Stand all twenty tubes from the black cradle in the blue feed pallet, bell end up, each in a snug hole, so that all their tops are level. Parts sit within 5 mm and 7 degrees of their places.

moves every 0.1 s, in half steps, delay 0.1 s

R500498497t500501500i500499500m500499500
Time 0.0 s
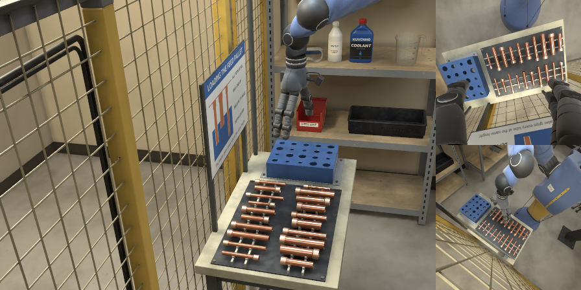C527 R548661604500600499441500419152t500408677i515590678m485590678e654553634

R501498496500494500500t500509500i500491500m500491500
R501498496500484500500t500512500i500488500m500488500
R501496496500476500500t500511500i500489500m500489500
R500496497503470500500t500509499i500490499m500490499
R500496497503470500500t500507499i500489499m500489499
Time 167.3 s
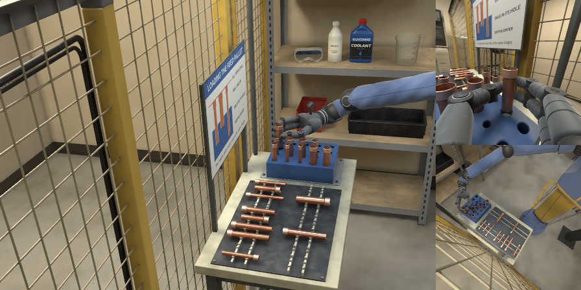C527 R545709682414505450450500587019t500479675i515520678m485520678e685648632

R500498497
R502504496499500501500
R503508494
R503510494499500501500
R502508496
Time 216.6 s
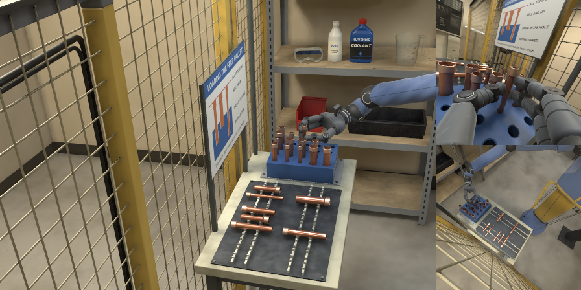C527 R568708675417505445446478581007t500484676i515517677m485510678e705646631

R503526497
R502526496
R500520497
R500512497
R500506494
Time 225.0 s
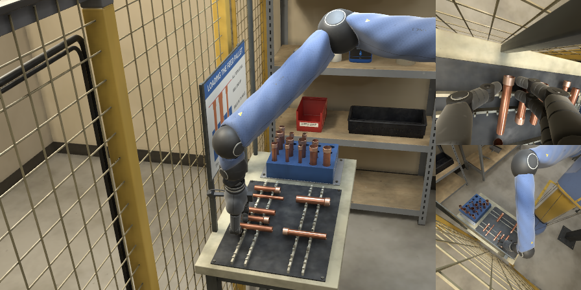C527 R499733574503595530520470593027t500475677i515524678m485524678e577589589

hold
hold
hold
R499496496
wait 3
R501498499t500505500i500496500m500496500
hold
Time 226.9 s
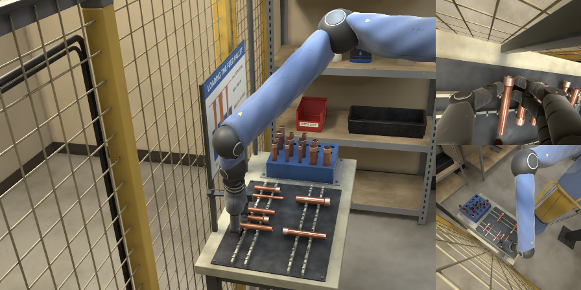C527 R499733574502595530520470593015t500481676i515521678m485516678e577589589

Rm500484493
Rm500485494
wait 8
R503492494
R505482487
R508470479
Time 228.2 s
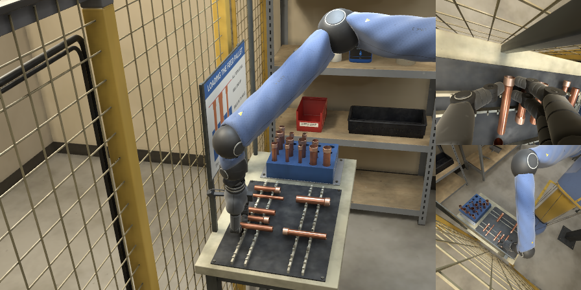C527 R500732574502595530520470593014t500481676i515520677m485516678e577589589

R510458469
R515452472500506503500
R522454480498514510500
R530454497496528520500
R540456515493548531500
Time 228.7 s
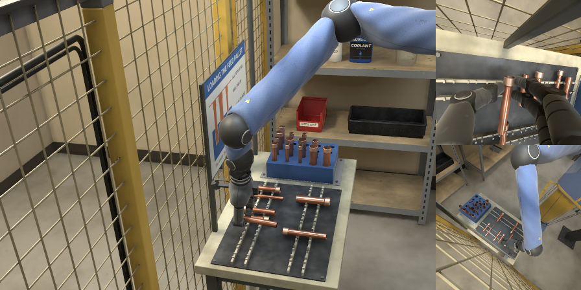C527 R503721569499595530528472592014t500481676i515520678m485516678e580583592

R545458532490564539500
R549460542484572545500
R546462547481576544500e613500592
R544464552477578546500e618498585
R543466550474578543500e625512581
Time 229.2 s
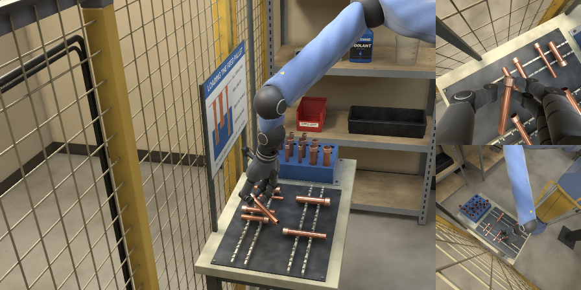C527 R514711579480595524582503558014t500482676i515520678m485516678e604580615

R544470554468578542500t500519492m500484493e639530582
R543474556464576541500e646538575
R541474560463574539500e650538564
R541474560460574539500e650544555
R540474561454574539500e659548547
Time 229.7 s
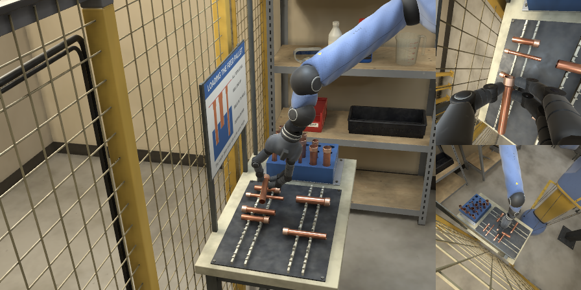C527 R525704595460590518589543485014t500482676i515520677m485516678e640585635

R541474563449574539500e664548538
R541476566444574537500
R541480568439574537500
R540474574432576538500
R544476579425576539500e659536496
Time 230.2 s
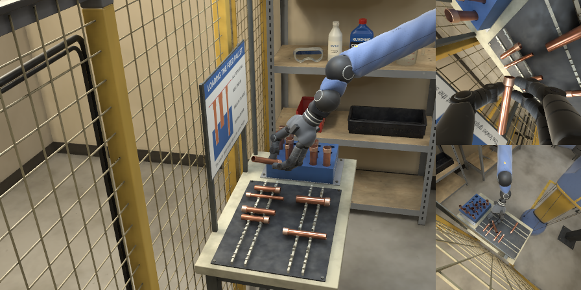C527 R535697613441580510538538415014t500482676i515520677m485516678e680597643

R544476579418574537500
R543476580413570536500
R541480581409566534500
R540480583406562531500e597520479
R539482581401558528500e577512481
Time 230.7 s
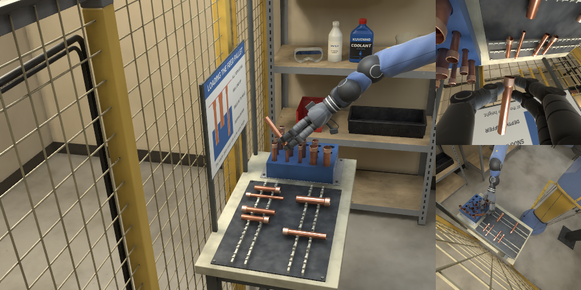C527 R545691634422562499473465410014t500482676i515520678m485516678e715605640

R536482581400552526500e560512483
R536484578401546522500e546516485
R532486574406538521500e530518489
R528488569406532518500
R527490568407528517500
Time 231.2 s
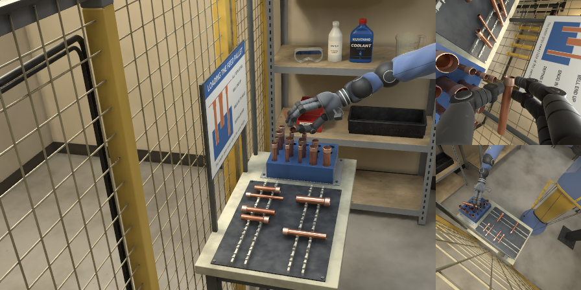C527 R554687655409540489461409488014t500481676i515520678m485516677e730607636

R525492566410522514500
R521492565412518513500
R517494563413514511500
R513500559413508511500e466552501
R509502557416504512500
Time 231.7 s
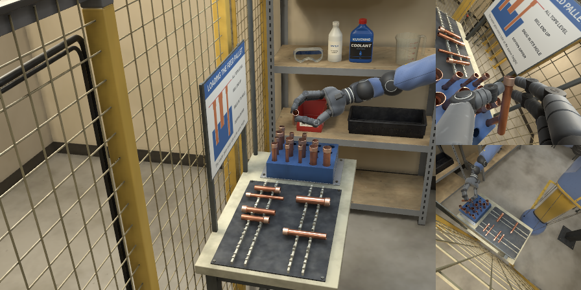C527 R560684674404518481474429566014t500482676i515520678m485516677e730615635

R506506557417502510500
R502514552422498509500
R497524541437496508500t500518493i500484494m500483493
R494534527456496508500
R495536513476498506500e461584478
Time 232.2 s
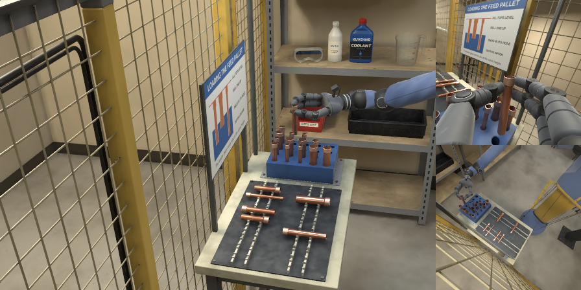C527 R561688688404497474475484595014t500481676i515520677m485516677e719633633

R497532500e478566479
R499520496
R499506496500502500500
hold
R499496496
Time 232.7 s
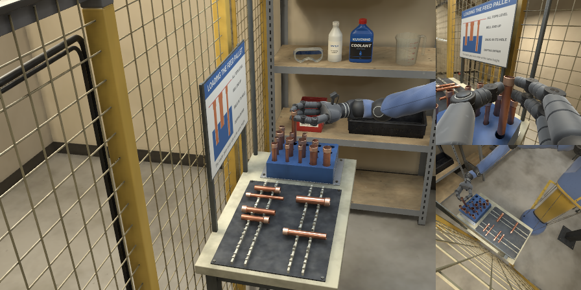C527 R561695689404493474475491596014t500481676i515520677m485515677e715645630

hold
hold
R502498496497500500500
R502502496e492524491
R500504497e489528491
R500506497e488524492
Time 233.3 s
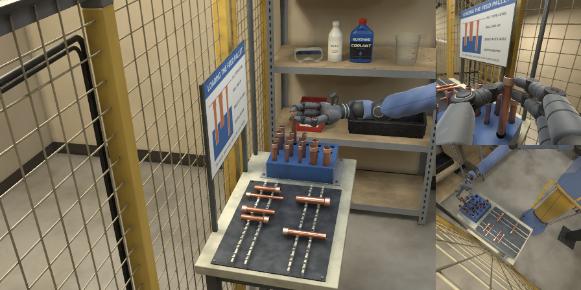C527 R561695689404493474475492596014t500481676i515520677m485515677e716646629

R500506497e489520494
R502512496
R502518496
R499528496
R499534496e474542486
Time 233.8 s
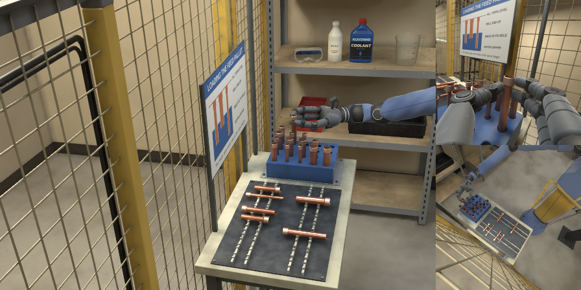C527 R561700689404493474475492596014t500481676i515520677m485515677e715650628

R500536497
R503534497
R502528496
R500520497
R499514496
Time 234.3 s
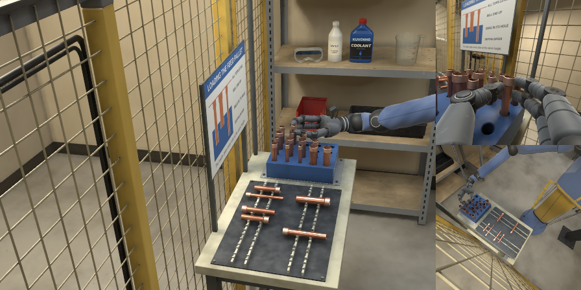C527 R561710689404493474475492596014t500481676i515520677m485515677e711657625

R499508496
R500504497
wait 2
Rt500513495i500489496m500488495
Rt500504499i500497499m500496499
Rt500499500i500501500m500501500
Rt500498500i500502500m500502500
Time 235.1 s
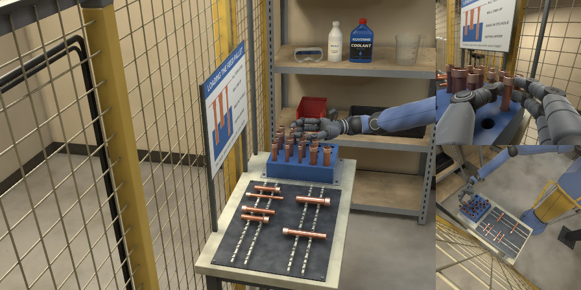C527 R561712689404493474475492596016t500480677i515520678m485516678e709659625

Rt500497500i500503500m500503500
Ri500503500m500503500
Rt500498500
Rt500498500i500501500m500504500
R504494499i500499500
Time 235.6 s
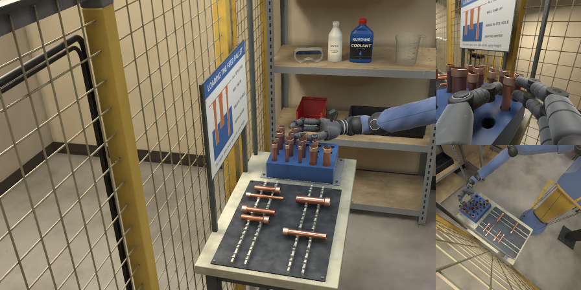C527 R561712689404493474475492596023t500477677i515524678m485520678e709659625

R514494501i500499500m500503500
R525490504
R538482506
R544474506506500500500
R539466505523502501500
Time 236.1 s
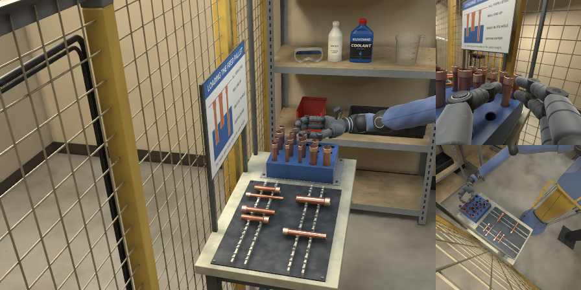C527 R567710690404493474475492596025t500476677i515523678m485523678e713657625

R530456500543504499500
R517448492567504499500
R508442485587502497500
R500448476594498496500
R494454470595496495500
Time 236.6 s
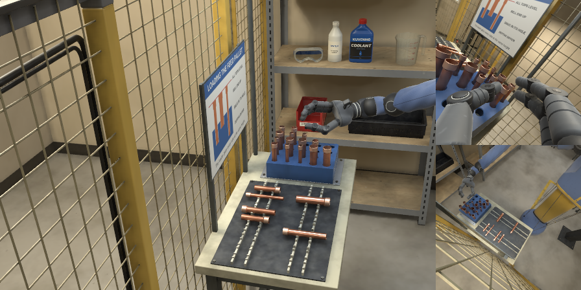C527 R571699689403507478478442578025t500475677i515523678m485523678e726639630

R489462467594492493500
R486466467592488492500e511430515
R483470464591482490500e509436510
R479474459591478490500e502452509
R478478455591476487500e503462506
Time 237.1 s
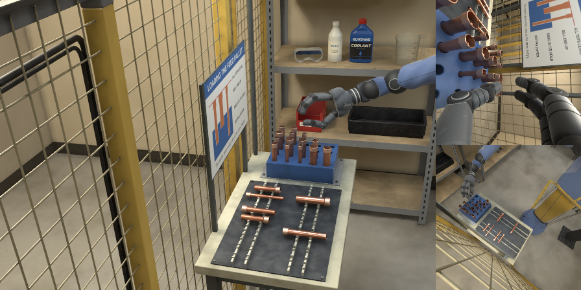C527 R568691681406529484470405506025t500475677i515523678m485523678e733617634

R477482454591472487500e497470506
R475484452591466485500e488472508
R471488448591460482500
R470490446591456482500
R467494443592452479500
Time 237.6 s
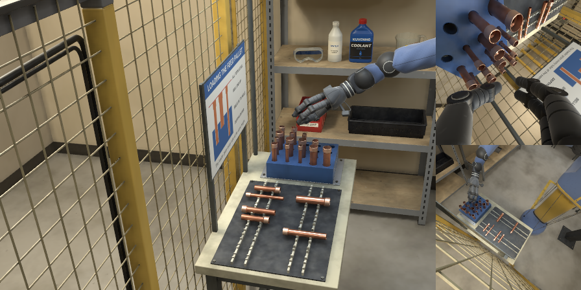C527 R561689669414551491472439426025t500475677i515523678m485523678e733608635

R467498443590446477500
R465500440588440474500e441482518
R463502436586434473500
R461504436585430471500
R459510434582426469500
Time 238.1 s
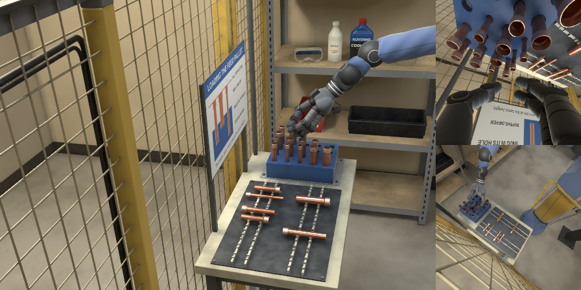C527 R553691654429571499517516403025t500475677i515523678m485523678e721604639

R459510434577424465500
R459514434573420464500e382470516
R458516433568416462500
R456518434563412459500
R455522433557410456500
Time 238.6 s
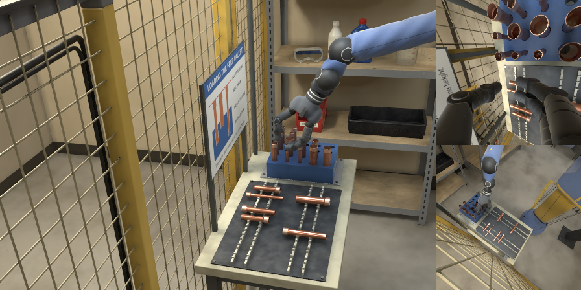C527 R542695638450586509580550468025t500475677i515523678m485523678e694598643

R455526433552408456500e343464488
R456530434546406453500e337462475
R455532436540406452500e333466468
R455536438535408452500e336476457
R453536443528410453500e338478447
